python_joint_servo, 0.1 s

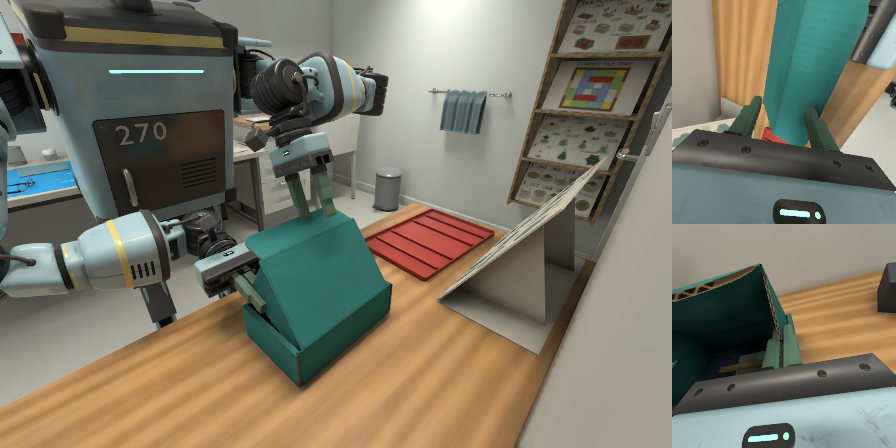R joints 61 22 -90 107 -32 -86 93, 502 -43 105, 97 0 -23, 0 -100 -1, 2. L joints 99 29 -84 112 63 -92 -8, 487 87 219, 39 1 -92, -92 -1 -39, 60. Torso joints 479. Base. Camera 854 -231 442, -63 63 -45, 71 71 1
right.servo_j([1.067, 0.376, -1.569, 1.862, -0.559, -1.496, 1.628])
right.gripper.move(0.002)
left.servo_j([1.736, 0.503, -1.460, 1.956, 1.097, -1.609, -0.142])
left.gripper.move(0.060)
torso.move(0.479)
base.move(0.000, 0.000, 0.000)

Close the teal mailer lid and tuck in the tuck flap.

right.servo_j([1.069, 0.377, -1.561, 1.867, -0.543, -1.496, 1.625])
right.gripper.move(0.000)
left.servo_j([1.690, 0.503, -1.493, 1.945, 1.042, -1.574, -0.141])
left.gripper.move(0.061)
